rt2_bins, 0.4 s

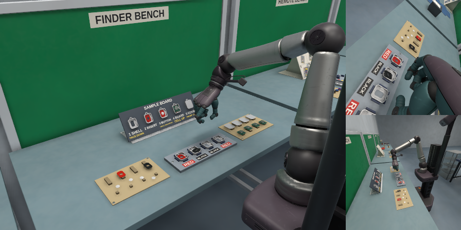R 446 29 119, 0 -1 -100, -2 100 -1, 20, tips 17 23 107, 17 71 107, 6 43 74, -10 40 66, -21 39 60. Base. Camera -223 682 625, 72 -53 -46, -60 -80 -1

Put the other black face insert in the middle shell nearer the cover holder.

0 136 198 108 129 128 130 202 128 128 128 128 128 128 128 128 128 128 128 128 128 128 128 128 128 128
